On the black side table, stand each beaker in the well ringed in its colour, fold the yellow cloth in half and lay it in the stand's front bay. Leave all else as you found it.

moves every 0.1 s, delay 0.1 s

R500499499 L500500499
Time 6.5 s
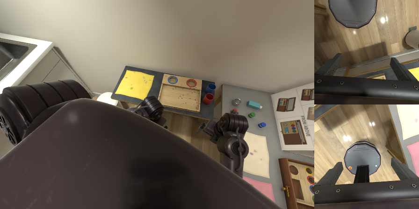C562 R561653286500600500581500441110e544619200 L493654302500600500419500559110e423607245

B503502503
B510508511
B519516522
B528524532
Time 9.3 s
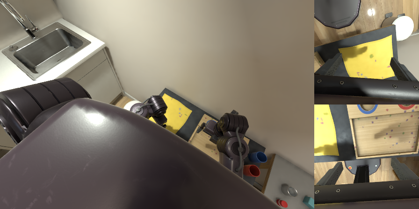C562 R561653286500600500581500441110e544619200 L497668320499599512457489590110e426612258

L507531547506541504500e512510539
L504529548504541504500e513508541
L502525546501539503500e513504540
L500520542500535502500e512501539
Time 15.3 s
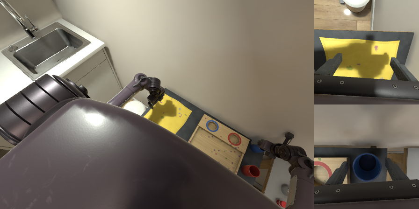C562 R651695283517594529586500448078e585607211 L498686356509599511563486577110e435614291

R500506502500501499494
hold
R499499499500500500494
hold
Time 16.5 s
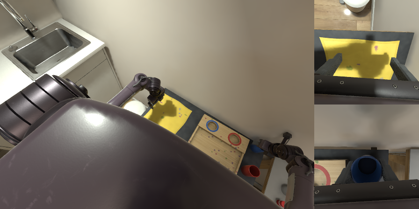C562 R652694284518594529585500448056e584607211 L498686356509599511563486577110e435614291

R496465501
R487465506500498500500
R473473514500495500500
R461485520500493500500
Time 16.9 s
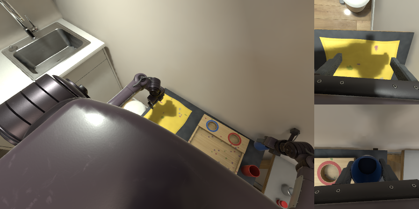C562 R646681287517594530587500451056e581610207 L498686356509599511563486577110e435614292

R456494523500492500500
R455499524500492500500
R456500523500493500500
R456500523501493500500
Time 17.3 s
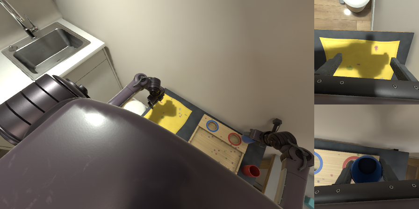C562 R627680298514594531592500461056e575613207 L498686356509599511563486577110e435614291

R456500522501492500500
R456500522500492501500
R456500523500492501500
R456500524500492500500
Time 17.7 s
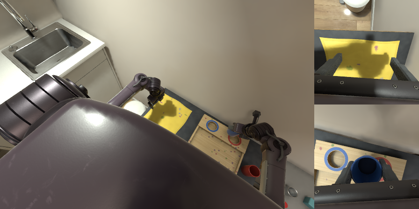C562 R607680308509594533596500473056e570615210 L498686356509599511563486577110e435614292

R456500522500492500500
R461503520501493500500
R469509515500495500500
R480513509500497500500
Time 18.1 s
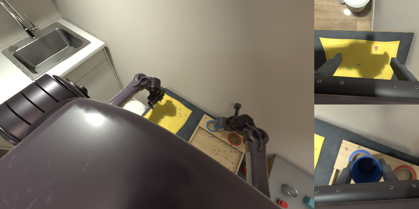C562 R591682317506594533598500482056e568615214 L498686356509599511563486577110e435614291

R492514504
R499511499
hold
hold
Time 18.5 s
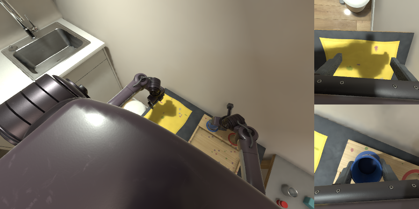C562 R588687318506594534599500484056e568615215 L498686356509599511563486577110e435614291

hold
hold
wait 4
R500503498500500500490
R501508498
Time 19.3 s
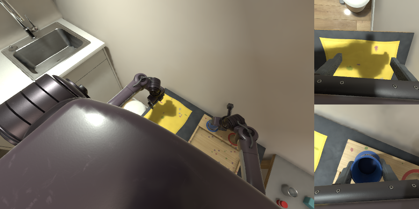C562 R589687318506594534599500483056e568615215 L498686356509599511563486577110e435614291

R501510499
R500509499
R500509499
R500508499500500500528
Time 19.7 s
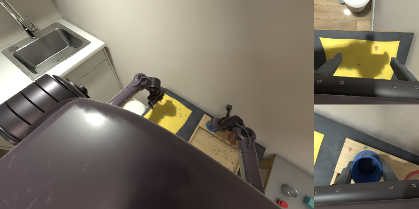C562 R589692318505594533599500484056e568615216 L498686356509599511563486577110e435614291

R500505499
R499502499
R499501499
hold
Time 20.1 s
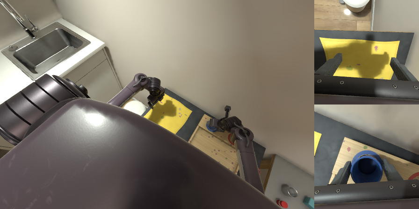C562 R589694318505594533599500484083e568614217 L498686356509599511563486577110e435614291

hold
hold
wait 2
R500491495
R499481492
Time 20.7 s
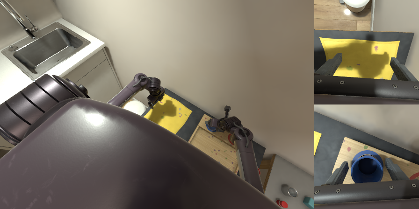C562 R589693318505594533599500484084e568615216 L498686356509599511563486577110e435614291

R498471488
R499464484
R507468474500502500500
R515478464500505500500
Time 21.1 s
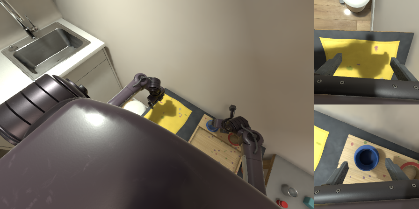C562 R589679310506594533598500482084e566616207 L498686356509599511563486577110e435614291

R521490458500507500500
R525497455500508500500
R526500455500509500500
R526500455500509500500
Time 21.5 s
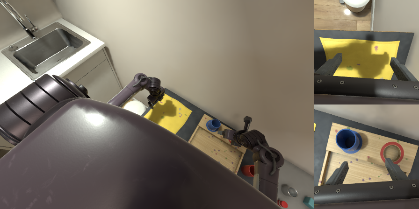C562 R600676292510594533596500471084e562616194 L498686356509599511563486577110e435614292

R526500455500508500500
R526501455500508500500e499494475
R525501456500508500500
R526500455500508500500
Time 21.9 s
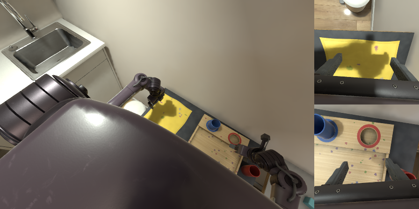C562 R611677272514594531591500459084e560613182 L498686356509599511563486577110e435614292

R526500455500508500500
R525500456500508500500
R523501459500508500500
R520503464499507500500
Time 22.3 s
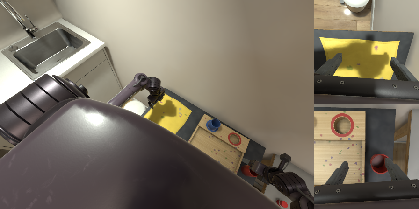C562 R622677253518594530585501448084e558610174 L498686356509599511563486577110e435614292

R512508479499504500500
R505513493500502500500
R501509499
R500502500500500499500
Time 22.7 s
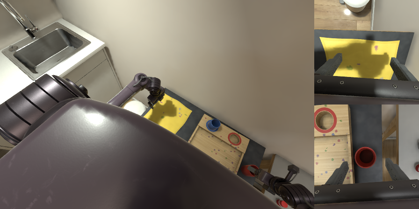C562 R626681248518594529583501444084e559609172 L498686357509599511563486577110e435614292

hold
hold
hold
hold
hold
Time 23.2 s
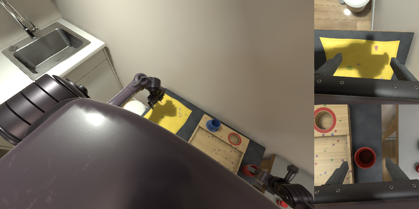C562 R626681247519594528583500445084e559609172 L498686356509599511563486577110e435614292

R498499500
hold
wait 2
R500506502
R501513504
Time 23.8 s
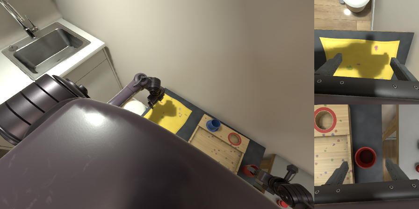C562 R626682248519594528583500445084e559609172 L498686356509599511563486577110e436614292

R502519505
R503522506
R503521506
R502518506500500500494
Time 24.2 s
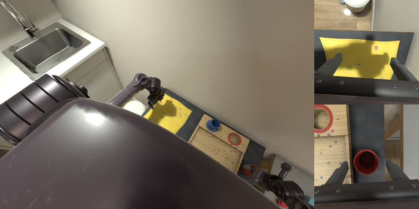C562 R627691250519594528583500445084e561610175 L498686356509599511563486577110e435614292

R501514504
R501510503
R500505501
R500501500500500499494
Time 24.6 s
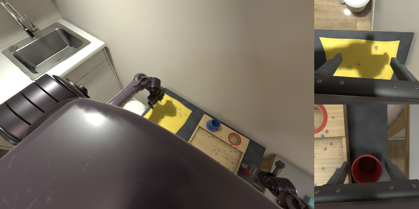C562 R628697252519594528583500445078e562611178 L498686356509599511563486577110e435614292

hold
R499499499500500500494
hold
R499499500500500500494
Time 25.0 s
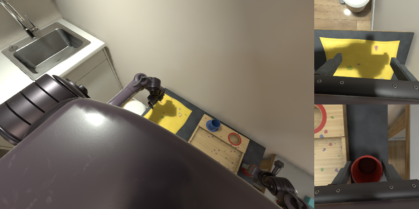C562 R628697252519594528583500445066e563611178 L498686356509599511563486577110e435614292

hold
R499499500500500500494
hold
R499498499501500500494
